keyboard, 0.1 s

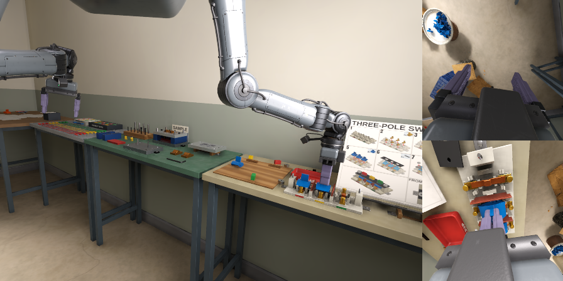R 414 276 724, -1 100 1, -55 0 -83, 7. L -591 97 872, -21 97 10, 90 15 41, 94. Base. Camera 334, 1 21 98, 100 -5 0

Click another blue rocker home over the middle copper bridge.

R> a1 f1 w1 x7
